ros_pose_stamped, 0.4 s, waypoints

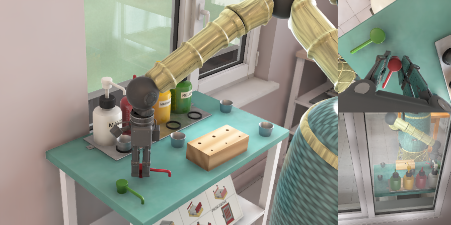R 573 189 45, 0 0 -100, 85 -53 0, 30. Camera -298 719 751, 72 -51 -46, -56 -83 5
pose: {position: {x: 0.5734, y: 0.1893, z: 0.0452}, orientation: {x: -0.876, y: -0.482, z: -0.002, w: 0.000}}
gripper: {position: 0.0300}

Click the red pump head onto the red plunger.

pose: {position: {x: 0.6577, y: 0.1297, z: 0.1561}, orientation: {x: -0.925, y: -0.379, z: 0.000, w: 0.000}}
gripper: {position: 0.0222}
